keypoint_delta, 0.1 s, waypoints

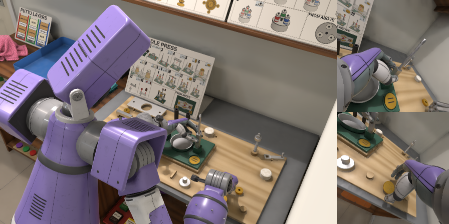R 199 1048 759, 0 100 -1, 52 1 85, 61, tips 15 9 125, 23 85 125, 6 85 125, -10 40 66. L 122 984 987, 77 43 -47, -51 -1 -86, 11, tips 15 -32 124, 24 -58 125, 6 -58 125, -11 -43 55. Base. Camera 1100, 0 65 76, 100 -1 0

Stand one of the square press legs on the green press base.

R500500500497500495502500503t500499500i500501500r500500500 L501502500504501509493500490t503484495i499507498m499507497r500500500 B500500500
